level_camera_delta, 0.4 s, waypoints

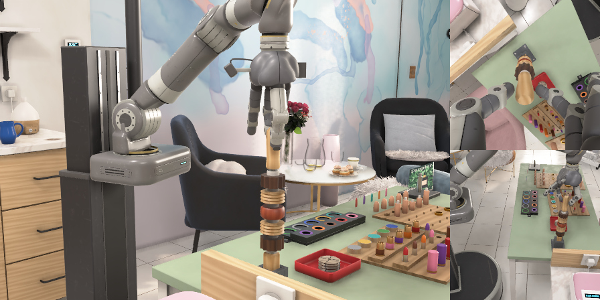R 100 157 1084, 0 100 0, -9 0 100, 35, tips 0 -30 175, 30 109 170, 0 28 178, -30 105 172. Base. Camera 501, 0 17 99, 100 0 0

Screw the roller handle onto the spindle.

R499499500500403500506t500496500i500514489m500503500r500518486 B500500500
